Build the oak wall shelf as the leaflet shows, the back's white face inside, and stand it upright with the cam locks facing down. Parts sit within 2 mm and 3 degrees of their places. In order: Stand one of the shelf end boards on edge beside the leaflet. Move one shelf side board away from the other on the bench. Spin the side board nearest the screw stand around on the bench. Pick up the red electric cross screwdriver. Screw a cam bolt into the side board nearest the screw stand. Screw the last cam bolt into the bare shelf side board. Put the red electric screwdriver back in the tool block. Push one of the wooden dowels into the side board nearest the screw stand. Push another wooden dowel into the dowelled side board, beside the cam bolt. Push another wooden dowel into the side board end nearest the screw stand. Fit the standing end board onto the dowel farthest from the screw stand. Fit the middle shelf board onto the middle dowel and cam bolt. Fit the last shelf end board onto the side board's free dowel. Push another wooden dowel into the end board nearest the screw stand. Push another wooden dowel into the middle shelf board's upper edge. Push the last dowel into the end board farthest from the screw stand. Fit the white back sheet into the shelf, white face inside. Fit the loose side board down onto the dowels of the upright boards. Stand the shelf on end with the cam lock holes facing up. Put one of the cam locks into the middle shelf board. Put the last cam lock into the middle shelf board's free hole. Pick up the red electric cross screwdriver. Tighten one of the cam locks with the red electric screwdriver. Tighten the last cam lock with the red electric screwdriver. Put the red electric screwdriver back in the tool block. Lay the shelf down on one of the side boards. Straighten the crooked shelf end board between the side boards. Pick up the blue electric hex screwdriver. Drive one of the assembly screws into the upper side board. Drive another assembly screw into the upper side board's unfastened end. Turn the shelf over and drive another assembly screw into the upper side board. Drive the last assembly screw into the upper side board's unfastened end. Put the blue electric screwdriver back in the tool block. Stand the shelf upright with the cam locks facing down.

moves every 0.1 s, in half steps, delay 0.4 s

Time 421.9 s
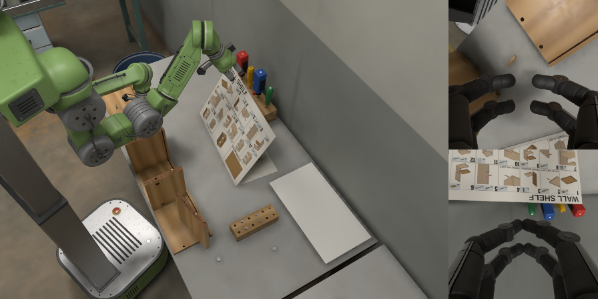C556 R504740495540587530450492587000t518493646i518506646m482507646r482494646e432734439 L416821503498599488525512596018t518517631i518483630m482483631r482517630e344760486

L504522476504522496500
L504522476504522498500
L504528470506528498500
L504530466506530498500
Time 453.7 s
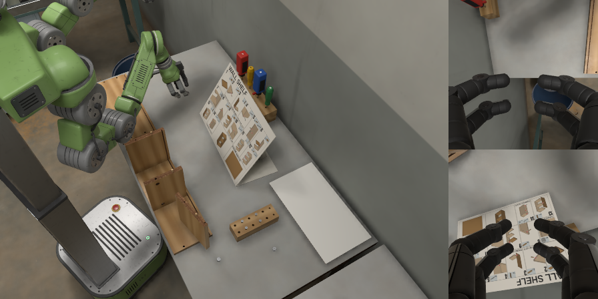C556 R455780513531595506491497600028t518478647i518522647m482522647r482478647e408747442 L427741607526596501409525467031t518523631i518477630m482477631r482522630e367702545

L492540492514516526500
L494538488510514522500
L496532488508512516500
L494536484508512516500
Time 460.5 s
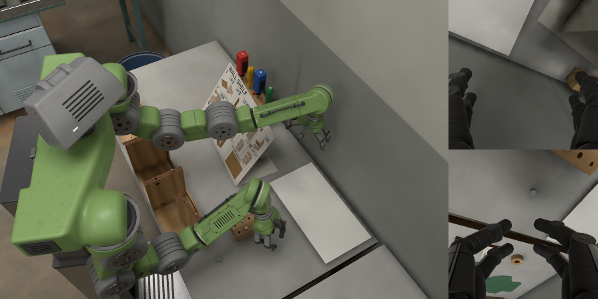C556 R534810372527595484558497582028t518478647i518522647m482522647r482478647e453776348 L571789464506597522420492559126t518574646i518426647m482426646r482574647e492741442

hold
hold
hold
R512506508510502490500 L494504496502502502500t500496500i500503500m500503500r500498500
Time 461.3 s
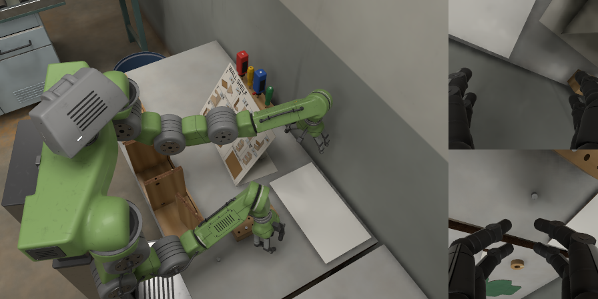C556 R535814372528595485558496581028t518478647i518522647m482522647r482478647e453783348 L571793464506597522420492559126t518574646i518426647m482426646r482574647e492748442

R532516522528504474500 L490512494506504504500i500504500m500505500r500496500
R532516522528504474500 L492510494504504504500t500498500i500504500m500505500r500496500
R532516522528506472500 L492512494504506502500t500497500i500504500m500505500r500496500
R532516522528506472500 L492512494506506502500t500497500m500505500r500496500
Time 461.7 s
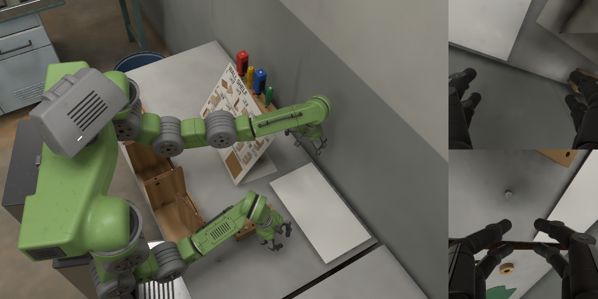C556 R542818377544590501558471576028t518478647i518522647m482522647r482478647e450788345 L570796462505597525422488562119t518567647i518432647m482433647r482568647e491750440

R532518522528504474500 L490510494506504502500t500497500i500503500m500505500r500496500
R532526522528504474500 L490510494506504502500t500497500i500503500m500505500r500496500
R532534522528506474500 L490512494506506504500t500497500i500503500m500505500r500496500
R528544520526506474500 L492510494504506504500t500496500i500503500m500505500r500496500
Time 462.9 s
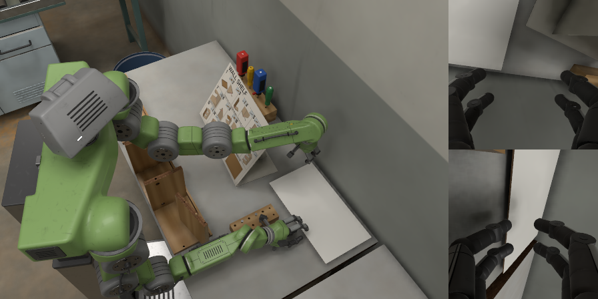C556 R563836391582547533534414538028t518478647i518522647m482522647r482478647e440803340 L566804459502593536431476568094t518555647i518445647m482452647r482553647e488758436

L492510494504506502500t500496500i500504500m500505500r500496500
L490510494504504502500t500496500i500504500m500505500r500496500
L490510494506504502500t500497500i500504500m500505500r500495500
L490512494506504504500t500497500i500504500m500505500r500495500
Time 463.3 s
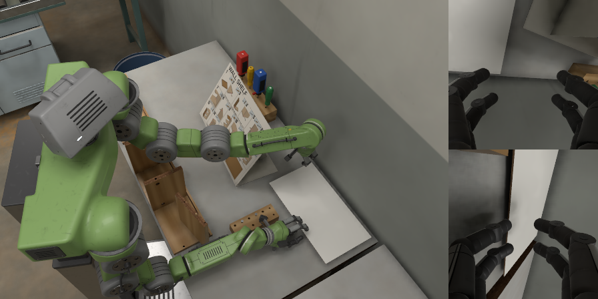C556 R563837391582546533533413537028t518478647i518522647m482522647r482478647e440803340 L564806458502592540434471569085t518550647i518449647m482458647r482548647e487761434

L492512494506506504500t500496500i500504500m500505500r500495500
L492510496506506502500t500495500i500504500m500505500r500495500
L492512494504504502500t500495500i500505500m500505500r500495500
L492510494504504502500t500495500i500505500m500505500r500495500
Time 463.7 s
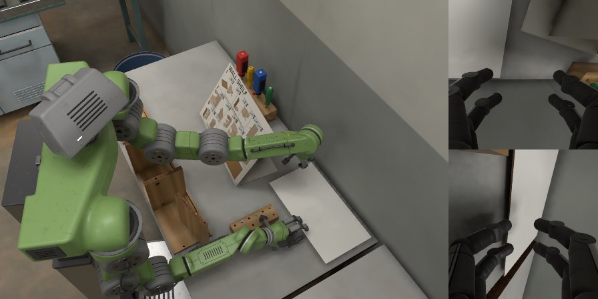C556 R563837391582546533533413537028t518478647i518522647m482522647r482478647e440803340 L563809457502590543437467571076t518546647i518454647m482463647r482543647e485763433

L490510494506506502500t500495500i500505500m500505500r500495500
L490510494506506502500t500495500i500505500m500505500r500495500
L492512494504504502500t500495500i500505500m500505500r500495500
L492512494504504502500t500495500i500505500m500505500r500495500
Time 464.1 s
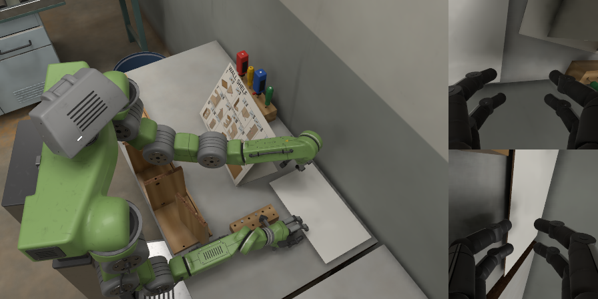C556 R563837391582546533533413537028t518478647i518522647m482522647r482478647e440803340 L562812456501589546440463571065t518540647i518459647m482469647r482538647e484766431

L492510494506504504500t500495500i500505500m500505500r500495500
L490510496506506504500t500495500i500505500m500505500r500494500
L490512494506506502500t500495500i500506500m500505500r500494500
L490512494506504502500t500495500i500506500m500505500r500494500
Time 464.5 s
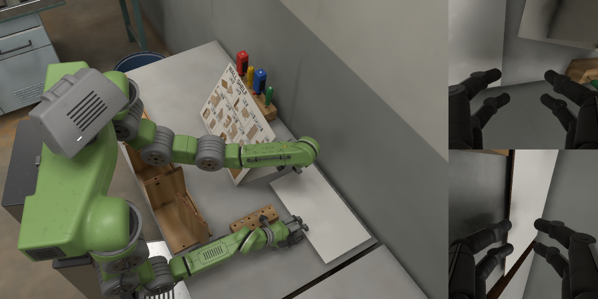C556 R563837391582546533533413537028t518478647i518522647m482522647r482478647e440803340 L560814455502587549444460572053t518534647i518465647m482475647r482532647e483768430

L492514494504504502500t500495500i500506500m500505500r500494500
L492516496504504502500t500495500i500506500m500505500r500494500
L492518496504504502500t500495500i500506500m500505500r500494500
L494520496504504502500t500495500i500506500m500505500r500494500
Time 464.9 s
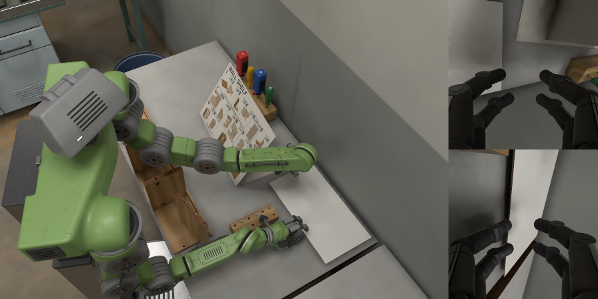C556 R563837391582546533533413537028t518478647i518522647m482522647r482478647e440803340 L559817454502585553448455573040t518527647i518471647m482481647r482525647e481770428

L494522496504504502500t500495500i500506500m500505500r500494500
L494520498t500495500i500506500r500494500
L496520498502502500500t500495500i500506500r500494500
L496520498t500495500i500506500
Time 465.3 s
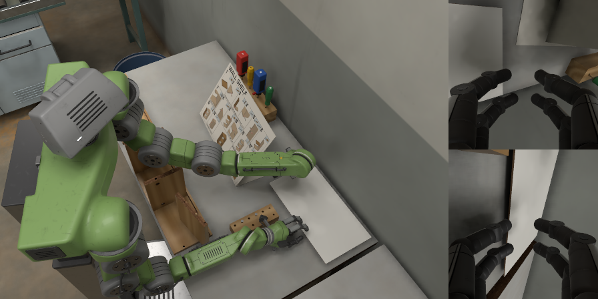C556 R563837391582546533533413537028t518478647i518522647m482522647r482478647e440803340 L557821453502583556451452573027t518521647i518478647m482486647r482518647e480773427

L496522500t500495500i500506500
L498526500t500497499i500506498m500505498r500494498
L498530500t500489495i500518492m500517492r500482492
L498534500t500499500i500501500m500499500r500501500
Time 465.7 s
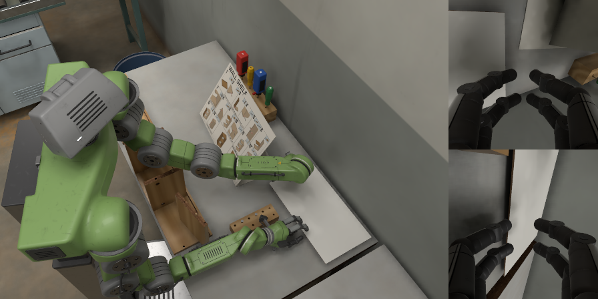C556 R563837391582546533533413537028t518478647i518522647m482522647r482478647e440803340 L557826452502582558452450572013t518514647i518485647m482490647r482511647e479775426

L498532500
L498518500r500503501
hold
hold
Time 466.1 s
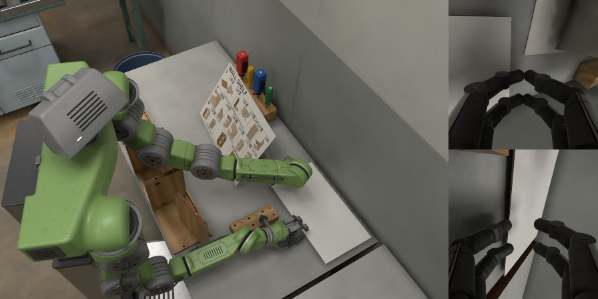C556 R563837391582546533533413537028t518478647i518522647m482522647r482478647e440803340 L557832452502582558452450572000t518507645i518495644m482494645r482506646e479776426

hold
hold
L498498502
R498498502
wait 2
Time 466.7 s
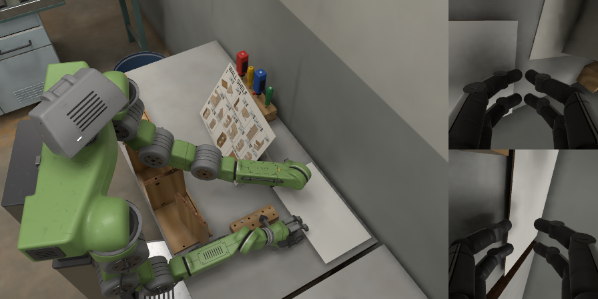C556 R563837391582546533533413537028t518478647i518522647m482522647r482478647e440803340 L557835452502582557452450573003t518510646i518491647m482491646r482509647e479777426

hold
L496516500
L494534500
L494534500
L496526500498502500500
L496518500
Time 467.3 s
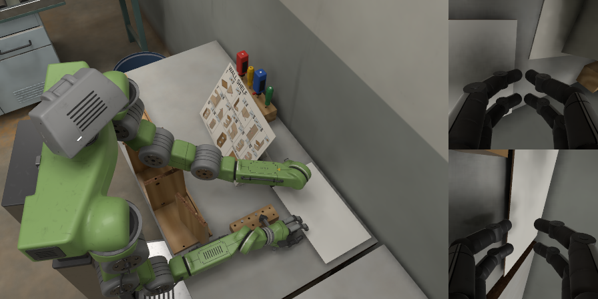C556 R563837391582546533533413537028t518478647i518522647m482522647r482478647e440803340 L557835453502582557452450573003t518510646i518491647m482491646r482509647e479777426

L494518502
L496514502i500495502
L496508502
Li500493503
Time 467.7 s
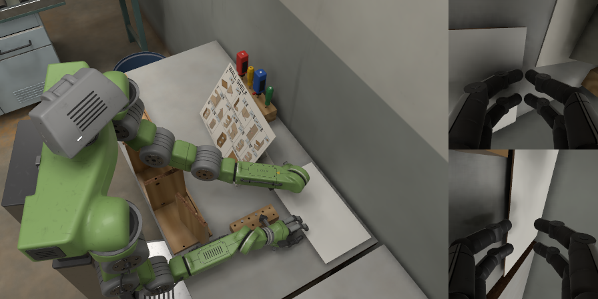C556 R563837391582546533533413537028t518478647i518522647m482522647r482478647e440803340 L557841452503582557453451573001t518510646i518493645m482491646r482509647e479778426

Li500492503
Li500491503
Li500491504
Li500490504
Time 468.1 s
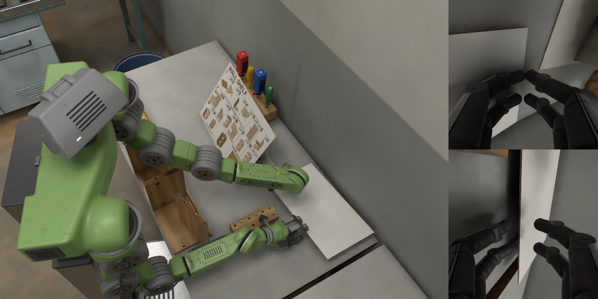C556 R563837391582546533533413537028t518478647i518522647m482522647r482478647e440803340 L557843452503582557453451573000t518510646i518495645m482491646r482509647e479778426

L496508502i500490504
L496512502i500489504
L496512502
Li500489503
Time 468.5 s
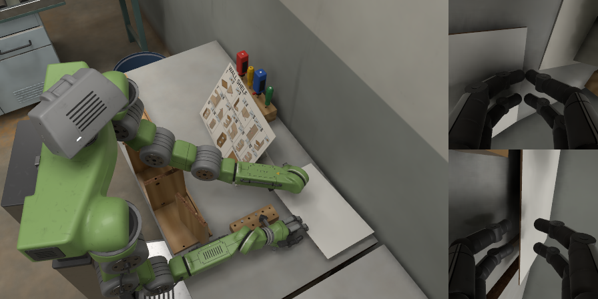C556 R563837391582546533533413537028t518478647i518522647m482522647r482478647e440803340 L556843452503582557453451573000t518510646i518494645m482491646r482509647e479778427

R500500500 Li500488503
hold
Li500487504
R506500506 Li500486504
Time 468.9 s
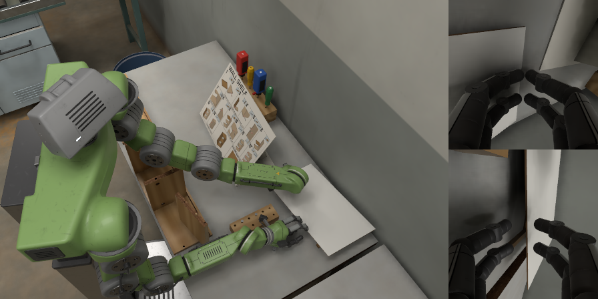C556 R563837391582546533533413537028t518478647i518522647m482522647r482478647e440803340 L557844452503583556453451574001t518510646i518493646m482491646r482509647e480778427

R518500514
R526502518 Li500485504
R530502518
R530500516
R528500516 Li500484504
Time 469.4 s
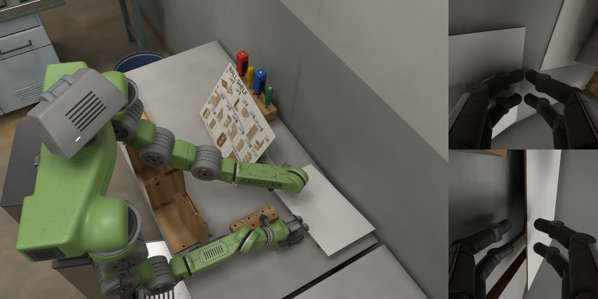C556 R564837392582546533533413537028t518478647i518522647m482522647r482478647e441803340 L557844452503583556453452574001t518510646i518493646m482491646r482509647e480778427

R520502512
R510500506 Li500483504
hold
Rt500501500m500499500r500501500
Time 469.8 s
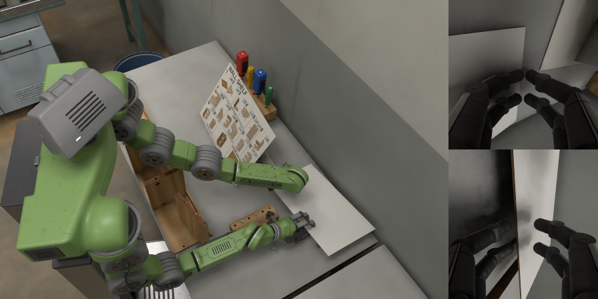C556 R571837395583546533533413537028t518478647i518522647m482522647r482478647e448802343 L557844452503583556453451574001t518510646i518493646m482491646r482509647e480778427

Rt500505500i500495500m500495500r500505500 Li500482504
Rt500505500
Rt500505500i500495500m500495500r500505500 Li500482505
Rt500505500i500495500m500495500r500505500
Rt500505500i500495500m500495500r500505500 Li500482505
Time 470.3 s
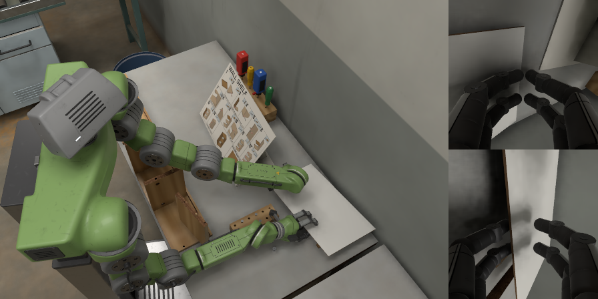C556 R573837396582546533533413537028t518478647i518522647m482522647r482478647e451802345 L556844453503583556453451574001t518510646i518492646m482491646r482509647e480778427

Rt500505500i500495500m500494500r500505500 Li500481505
Rt500505500i500495500m500494500r500505500
Rt500505500i500495500m500494500r500505500
Rt500501500i500495500m500494500r500505500
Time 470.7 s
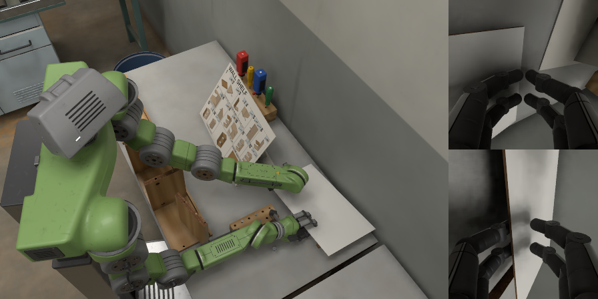C556 R573837396582546533533413537016t518485647i518516647m482516647r482484647e451802345 L556843453503583556453451574002t518510646i518492646m482491646r482509647e480778427

Ri500495500m500499500r500506500
Rt500510495i500488494m500486493r500513494 Li500480505
Rt500526486i500469480m500467478r500532479
Rt500536475i500455462m500453460r500546460
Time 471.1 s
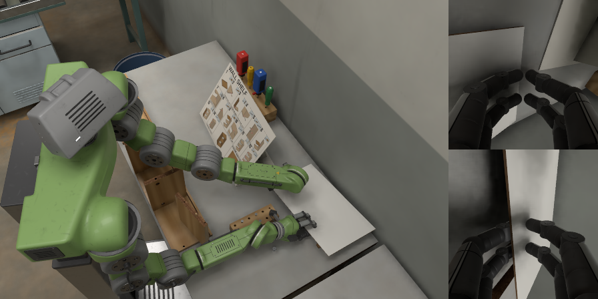C556 R573838396582546533533413537004t518490647i518510647m482510647r482490647e451802345 L556843453503583556453451574002t518510646i518492646m482491646r482509647e480778427

Rt500537472i500454458m500452456r500548456
hold
R498500500498500504500m500452457 Li500479505
Rt500536473 L496512500
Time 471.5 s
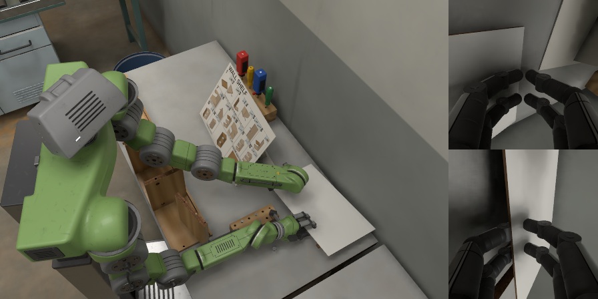C556 R573837396583545534533413537000t518492646i518507646m482507646r482492647e451802345 L556843453503583556453451574002t518510646i518492646m482491646r482509647e480778427

hold
hold
L496494500
L496476500i500478506
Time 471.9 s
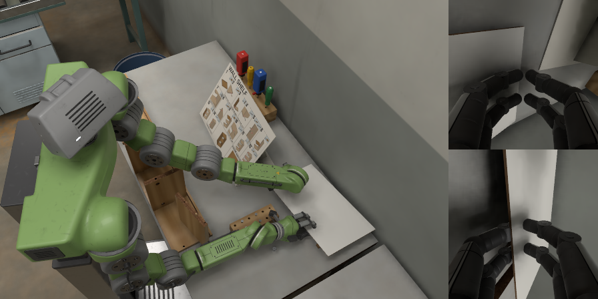C556 R573837396583544534531412536000t518493646i518507646m482507646r482493646e450802345 L557843453503583556453451574002t518510646i518492646m482491646r482509647e480778427

L496462498
L492454496i500488503
L490440496502498498500i500495501
R498498500t500535475m500454459r500548455 L490426496504498496500i500502499
R500484498500500504500 L490414496506500492500i500513496
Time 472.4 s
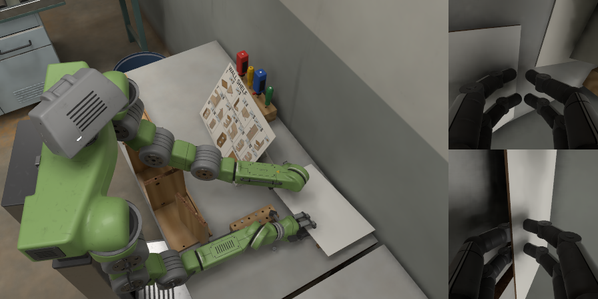C556 R573837396583544534531412536000t518493646i518507646m482506646r482493646e450802344 L556840453502582556453451574013t518510646i518481650m482491646r482509647e479778427

R500468498504500506500 L490406496506500490500i500516495
R500458496504500508500 L488404496506500488500
R500454496506500508500t500532476i500452457 L488404494508498488500i500507498
R502452496508500506500 L488404496508498488500e496488492
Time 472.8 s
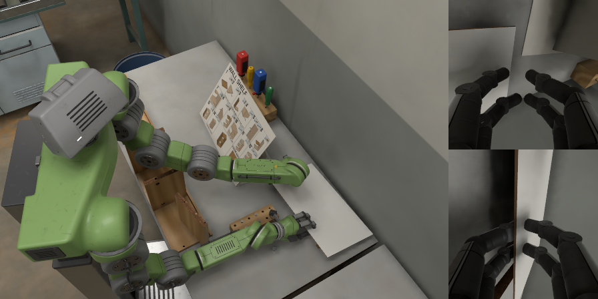C556 R573837397582545535533412535000t519495645i518508646m482505646r482492647e450802344 L555826452504581558452451573019t518510646i518475651m482491646r482509647e476777426

R500454496506500506500 L490404496508500488500e502490492
R500452492504500508500 L488406498508500488500
R500454488502500512500t500531477m500453457r500546458 L484406500508498488500
R502452484500502516500 L478406506508498486500
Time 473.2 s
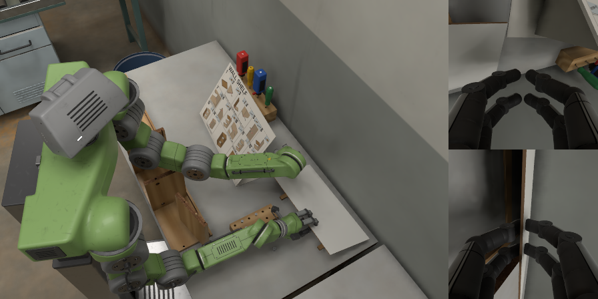C556 R573828396580547538537412529000t519496645i518508646m482505646r482494645e451800344 L553806451512578562447452570004t518510646i518489647m482491646r482509647e472776425

R502448482496502518500 L476406510510500484500
R500444478494500520500 L474410512510500484500
R500442478492500524500t500530478i500452455m500453457r500545459 L472410512510500484500
R498444482490500526500 L474416512508498484500
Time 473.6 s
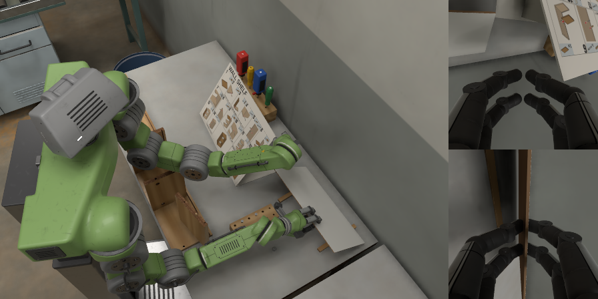C556 R573819394576552539544415527000t519496644i518508646m482506646r482495645e452798344 L551785451519573566443454568003t518510646i518490646m482491646r482509647e471773424

R496448488488500526500 L478430510508498486500
R496454494488500524500 L486460506
R496454498488500524500 L494486502
R494456498488500524500t499529479m500453456r500544460
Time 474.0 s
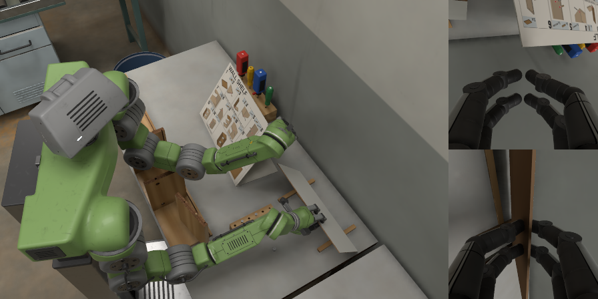C556 R573808389567565535557424531000t519497644i518508646m482506646r482495644e459792345 L546766453528566570437457565003t518510646i518490646m482491646r482509647e468771423

R494456498488500524500
R494456498488500524500
R492454500488500524500
R492456500488500524500
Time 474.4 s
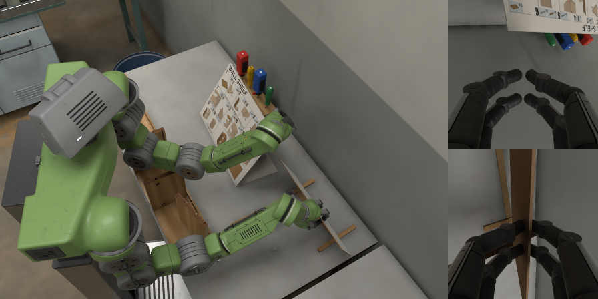C556 R572799388554579528570439538000t519497644i518508646m482506646r482495644e470782348 L544758455530563572435458564003t518510646i518490646m482491646r482509647e468769423

R494456498488500524500
R494458498488500524500t500529480i500451454r500544461
R494462498488500522500
R496476498
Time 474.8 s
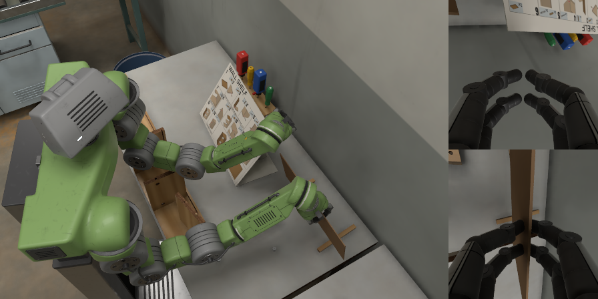C556 R571790387539590520579456543000t518497644i518508646m482506646r482495644e479769352 L544758455530562572435458563003t518510646i518490646m482491646r482509647e468769423

R496490498498500504500i500451453m500452455
hold
R496496500502500500500
R498498500
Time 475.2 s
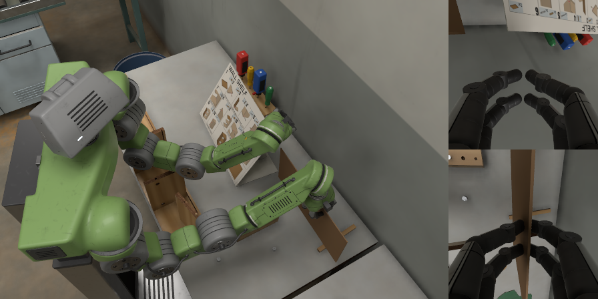C556 R570783387523597512585474546000t518497644i518508646m482506646r482495644e487754356 L544759455530562572435458563003t518510646i518490646m482491646r482509647e468769423

R498496500 L496498504
R494490504500490498500 L494498528496502500500
R490484510498480494500 L491496552492504500500
R490480514496478492500t500528481i500451452 L489496556492504500500
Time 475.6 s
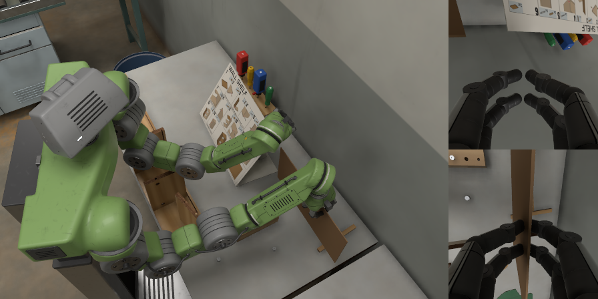C556 R570782387523597512585474546000t518497644i518508646m482506646r482495644e488752356 L544758455530562572435458563003t518510646i518490646m482491646r482509647e468769423

R490474514496478492500 L488496548492502500500
R490472514496478492500 L488496544494502500500
R492468512496476490500 L490496544494502500500
R492462514494472488500 L490496544494502500500
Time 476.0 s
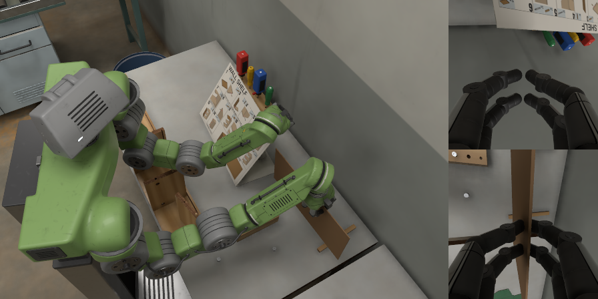C556 R569781388524596513580473554000t518497644i518508646m482506646r482495644e488753356 L543758462531565569436460566003t518510646i518490646m482491646r482509647e467770426

R490454518494470486500e502500512 L488496546494504500500e500496516
R488448522492470484500 L488496548492504500500
R488446522490472484500 L489496550492502500500
R490450518490474486500 L489494558492504500500
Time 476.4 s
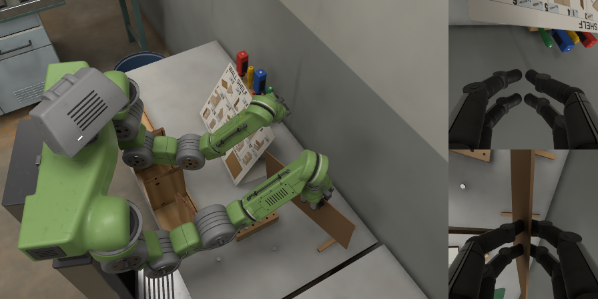C556 R568774391529595514567470568000t518496644i518508646m482506646r482495644e487752358 L541758472532569565437464569003t518510646i518490646m482491646r482509647e467770432

R492460516492476488500 L487496564490504500500
R494468512492480490500t500528482i500451451m500452453r500544462 L489494556492504500500
R492468512492480490500 L490496546494502500500
R490464514492478490500 L490496540494502500500
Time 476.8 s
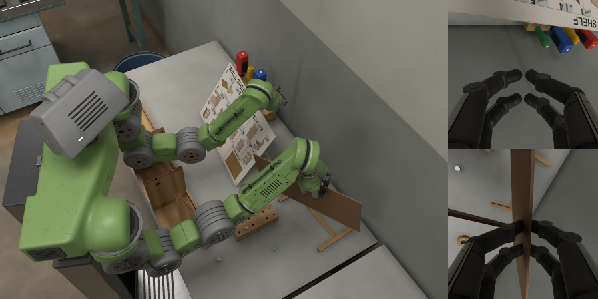C556 R566764396536592514547469582000t518496644i518508646m482506646r482495644e486751360 L539758482533572560439467572003t518510646i518490646m482491646r482509647e466769438

R490460514490476488500 L490496538494502500500
R490464514490478490500 L490494540494502500500
R490470512490482492500 L488494544494502500500
R488470514488480490500 L489496552492504500500
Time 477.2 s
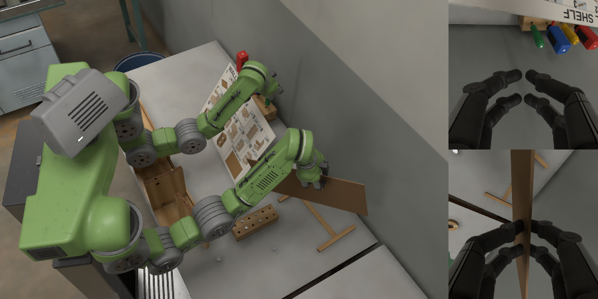C556 R565757399541590515530471591000t519496644i518508646m482506646r482495644e486749363 L538757494534576555441472576003t518510646i518490646m482491646r482509647e466766446

R488468516486478490500 L489496560492504500500
R486468518486476490500 L487496558492504500500
R486472516488476492500 L487494552492504500500
R486478514488478494500 L488494548494502500500
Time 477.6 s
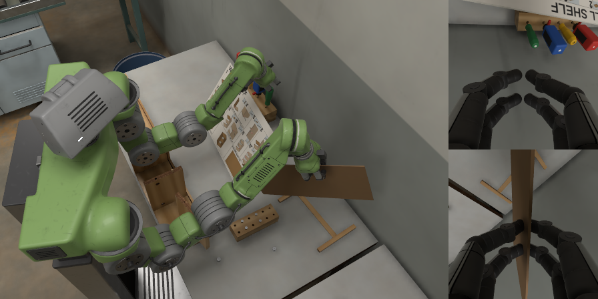C556 R564750402545588514514477596000t519496644i518508646m482506646r482495644e485747365 L536757504535579550443476578003t518510646i518490646m482491646r482509647e465764452

R488478512488482494500t500527483i500451450r500544463 L490494546494502500500
R488482510488482494500 L490496544494502500500
R486484512488480494500 L490496542494502500500
R490488506492488496500 L490496540494502500500
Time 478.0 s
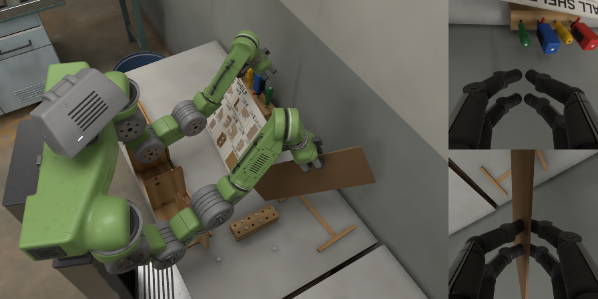C556 R562744407549586514495487599000t519496644i518508646m482506646r482495644e485745369 L534756516536582544445481581003t518510646i518490646m482491646r482509647e464760460

R494494500 L490494538494502500500
L488494546494504500500
Ri500451449m500452452 L489494552494504500500
L490496536496502500500
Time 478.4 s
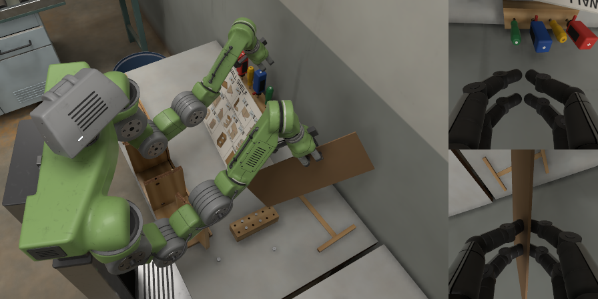C556 R560741410550585513481496598000t519496644i518508646m482506646r482495644e484744371 L532756526536585539447484583003t518510646i518490646m482491646r482509647e464756467

hold
hold
hold
hold
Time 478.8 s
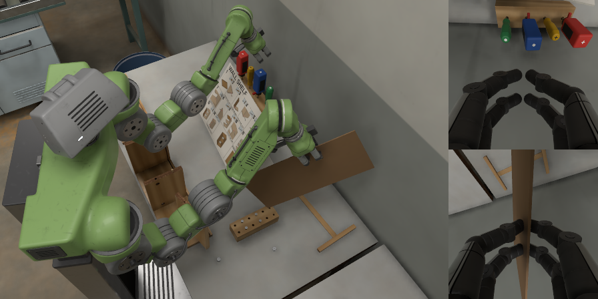C556 R560741410551585513481497598000t519496644i518508646m482506646r482495644e484743372 L531756536536587534449488585003t518510646i518490646m482491646r482509647e464751475

hold
R496496498
R496496496500498500500 L498498496
hold
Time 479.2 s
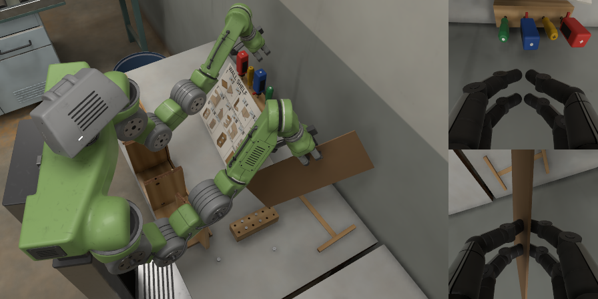C556 R560741409551585513481497598000t519496644i518508646m482506646r482495644e484743372 L530756537537587534449489585003t518510646i518490646m482491646r482509647e464751476

hold
hold
Rt499526484i500451448m500452451r500543464
B497499504
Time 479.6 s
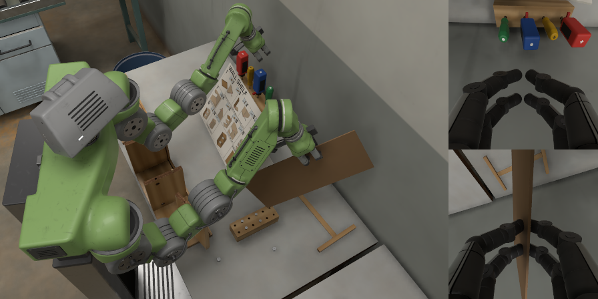C556 R559741410550585513480497598000t519496644i518508646m482506646r482495644e484743372 L531756537537587534449489585003t518510646i518490646m482491646r482509647e464751476

B487495516
B474490533
L486492494 B461484549
B453479560
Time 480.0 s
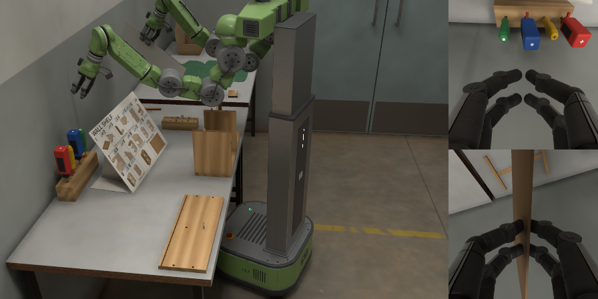C530 R406666792451585519459497409000t518496644i518507646m482506646r482495644e490668779 L356681672450587494493488401003t518510646i518490646m482491646r482509647e446676683

B448476566
B447476567
B450478563
B458482554
